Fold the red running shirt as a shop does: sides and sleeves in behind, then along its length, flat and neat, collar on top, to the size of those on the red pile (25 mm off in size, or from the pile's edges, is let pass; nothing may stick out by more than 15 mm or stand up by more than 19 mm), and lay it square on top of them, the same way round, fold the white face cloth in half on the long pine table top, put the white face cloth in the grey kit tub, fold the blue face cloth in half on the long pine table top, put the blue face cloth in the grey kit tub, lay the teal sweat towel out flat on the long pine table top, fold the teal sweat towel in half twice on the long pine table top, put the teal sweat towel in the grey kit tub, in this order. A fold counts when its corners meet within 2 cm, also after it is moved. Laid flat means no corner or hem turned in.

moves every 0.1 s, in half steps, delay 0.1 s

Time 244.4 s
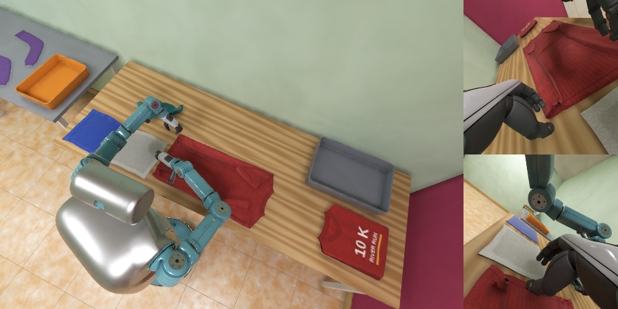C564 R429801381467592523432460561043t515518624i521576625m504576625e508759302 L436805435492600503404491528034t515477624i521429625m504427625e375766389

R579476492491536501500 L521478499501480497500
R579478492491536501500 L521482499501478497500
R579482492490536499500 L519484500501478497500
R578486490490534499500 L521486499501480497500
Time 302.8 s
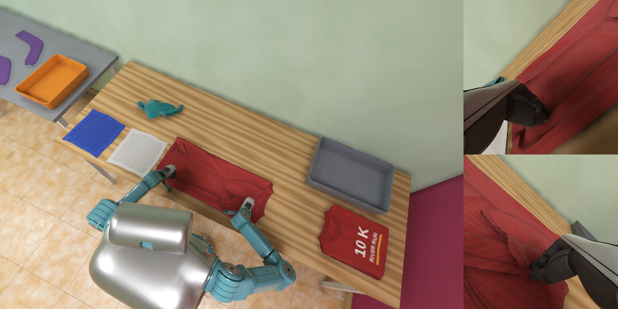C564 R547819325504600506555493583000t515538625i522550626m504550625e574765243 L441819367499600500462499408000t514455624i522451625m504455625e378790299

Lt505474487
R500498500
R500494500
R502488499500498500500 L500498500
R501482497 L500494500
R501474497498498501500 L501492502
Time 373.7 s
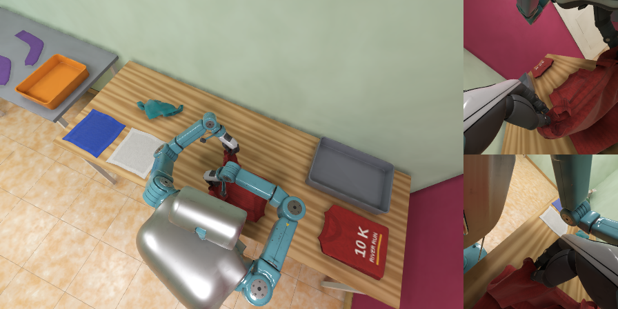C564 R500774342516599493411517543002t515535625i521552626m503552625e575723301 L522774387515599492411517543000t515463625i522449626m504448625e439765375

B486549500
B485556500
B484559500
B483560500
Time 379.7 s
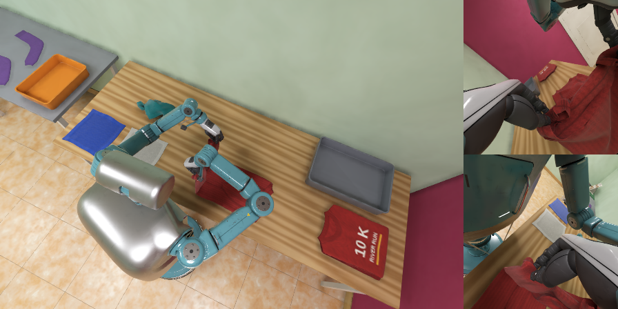C564 R480761351522597490413525543002t515535625i521552626m503552625e546722305 L502761396523597489413525542000t515463625i522449626m504448626e415761400

R524496490 L525496487
R516496492499500498500 L516498492
R510498494 L509500495
L503498498
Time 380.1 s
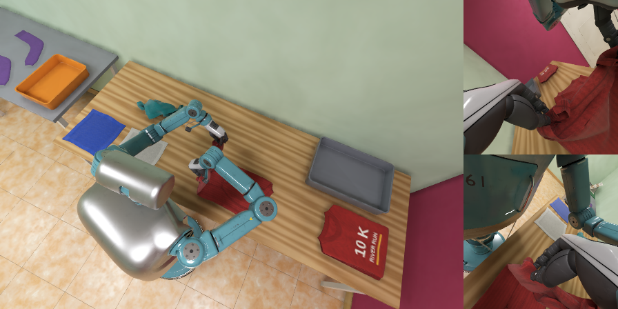C564 R486760349523597489413525542002t515535625i521552626m503552625e549722300 L508760393523597489413526542000t515463625i522449626m504448626e420760399

hold
hold
L500500500
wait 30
R503500498 L503500498
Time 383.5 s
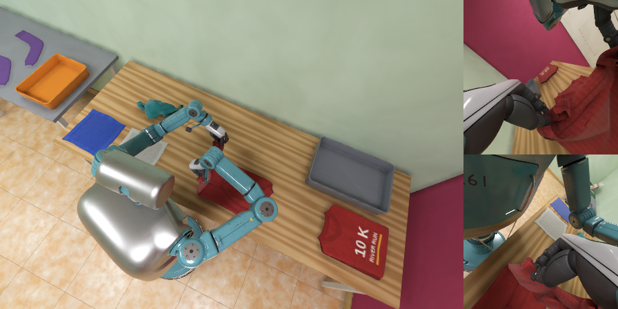C564 R487760348523597489413526542002t515535625i521552626m503552625e550722300 L508760393523597489413526542000t515463625i522449626m504448626e420760399

R511502495 L511500495
R520502490 L522500489
R527504486 L528498485
R533504485 L532498483
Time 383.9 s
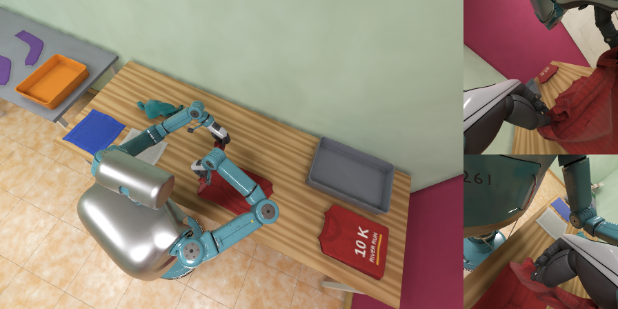C564 R489761347523597489413526542002t515535625i521552626m503552625e551723298 L511760392523597489413526542000t515463625i522449626m504448626e422760399

R533506485 L535498484
R533506485 L535500484
R533504485 L535500484e518480503
R533504485 L532498483e513474511
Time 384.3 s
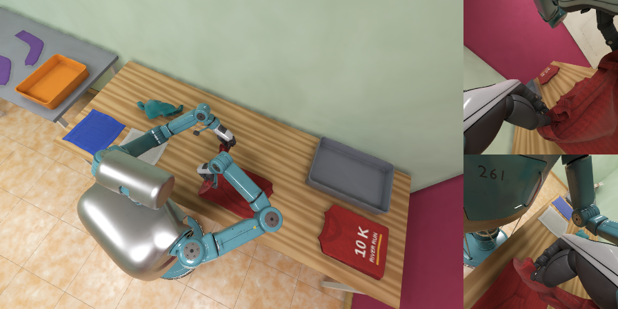C564 R496762344523597489413526542002t515535625i521552626m503552625e554724291 L518760389523597489413526542000t515463625i522449626m504448626e428758397

R528504485 L529498487e511474510
R522504489 L523500488e511484503
R515502493 L516500492
R507502496
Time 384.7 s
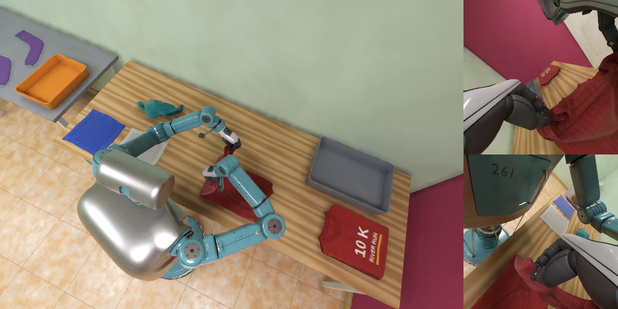C564 R502763341523597489413525542002t515535625i521552626m503552625e556725285 L524760386523597489413526542000t515463625i522449626m504448626e431753398

hold
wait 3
B500499500
R497500502 L498500501
R497500502 L496500500 B501498500
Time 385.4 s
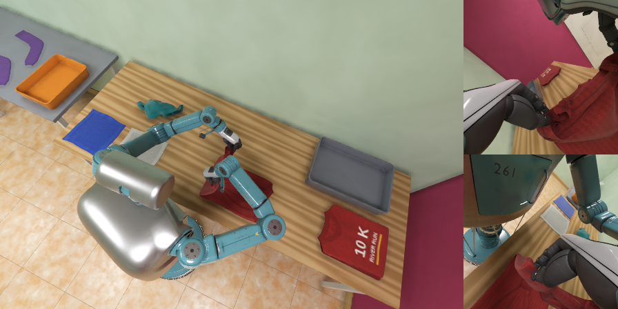C564 R502763341523597489413526542002t515535625i521552626m503552625e557725284 L525760385523597489413526542000t515463625i522449626m504448626e431753398

R493500504 L492500502 B501497500
R493500504 L491500505 B501495500
R490500503 L491498505 B501494500
R489498505 L489498505 B502494500
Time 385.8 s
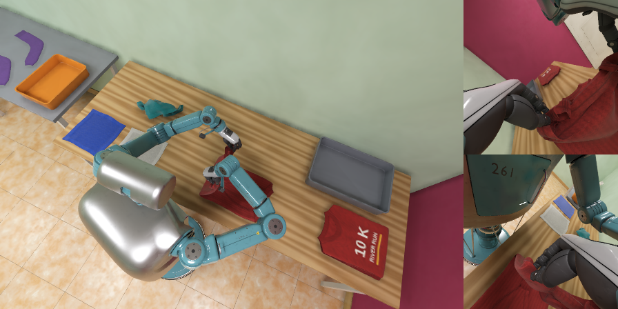C564 R502763341523597488413526542002t515535625i521552626m503552625e558725285 L525760385523597489413526542000t515463625i522449626m504448626e431753398

R485500507 L485500507 B502493500
R485500509 L485502509 B503492500
R484500508 L484500508 B503491500
R482500509 L482500509 B503490500
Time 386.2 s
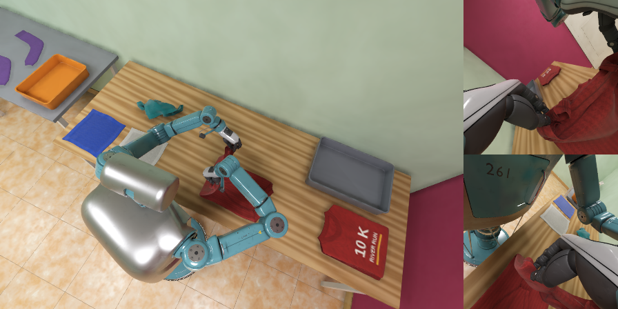C564 R502763341523597488413526542002t515535625i521552626m503552625e559725287 L525760385523597489413526542000t515463625i522449626m504448626e432754397

R478500511 L478500511 B503490500
R477498512 L478500511 B503489500
R477500512 L477500512 B503488500
R477500512 L474500511 B503487500
